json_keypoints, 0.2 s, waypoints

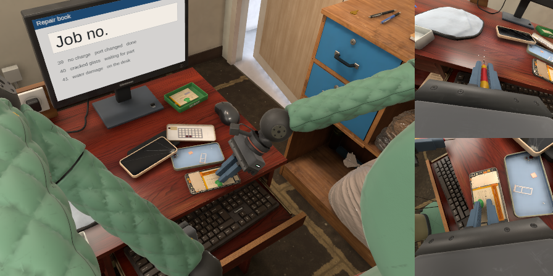R 607 -194 21, 15 66 -74, 97 -22 0, 13. L 562 41 19, 92 10 -37, 10 -99 0, 13. Base. Camera 95 211 824, 58 -40 -71, -53 -85 4
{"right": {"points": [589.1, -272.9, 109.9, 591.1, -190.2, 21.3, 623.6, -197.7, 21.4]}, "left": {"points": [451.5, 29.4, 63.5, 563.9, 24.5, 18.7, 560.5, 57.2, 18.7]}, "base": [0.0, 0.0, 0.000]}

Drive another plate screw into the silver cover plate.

{"right": {"points": [588.9, -272.3, 105.2, 590.3, -190.3, 16.0, 622.9, -197.8, 16.0]}, "left": {"points": [452.2, 29.7, 62.6, 563.7, 31.1, 17.2, 561.6, 51.0, 17.2]}}
